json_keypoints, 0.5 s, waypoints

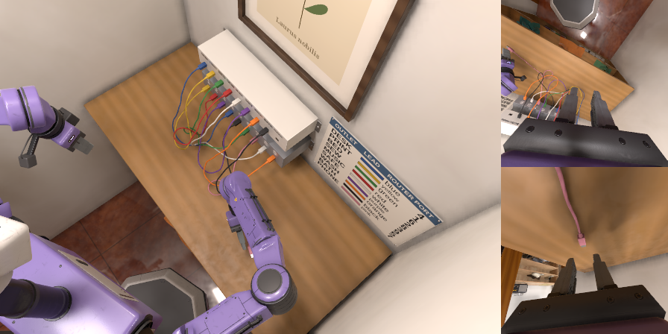R 442 -240 70, -40 -51 -76, 78 -62 0, 33. L 355 199 422, 17 0 -99, 0 100 0, 27. Base. Camera 227 -364 1220, 35 21 -91, 54 -84 1
{"right": {"points": [490.3, -178.9, 161.8, 421.0, -223.0, 70.4, 462.7, -256.0, 70.2]}, "left": {"points": [334.8, 199.2, 540.5, 355.2, 222.8, 422.3, 355.3, 175.7, 422.2]}, "base": [0.0, 0.0, 0.000]}

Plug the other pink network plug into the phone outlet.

{"right": {"points": [488.1, -180.1, 110.2, 419.6, -224.6, 18.3, 461.3, -257.6, 18.6]}, "left": {"points": [334.5, 199.6, 540.4, 355.0, 223.1, 422.2, 355.0, 176.0, 422.2]}}
